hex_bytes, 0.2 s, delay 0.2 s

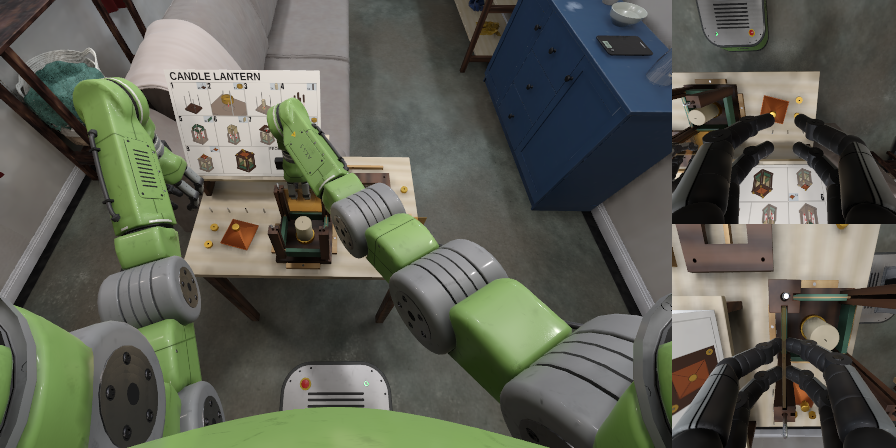R -98 690 505, 1 100 -1, 1 -1 -100, 0, tips 19 -7 146, 18 8 146, -18 7 146, -18 -7 146. L -348 561 390, 0 100 0, -100 0 5, 21, tips 18 19 147, 18 -18 146, -18 -19 147, -18 19 147. Base. Camera 1658, 0 87 50, 100 0 0

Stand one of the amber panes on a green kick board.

800800800800800800F8D8007CA7FA80082F7FC80083B7FC8007C97FA800800800800800800D4A800800800800800800800800800800800800800800800
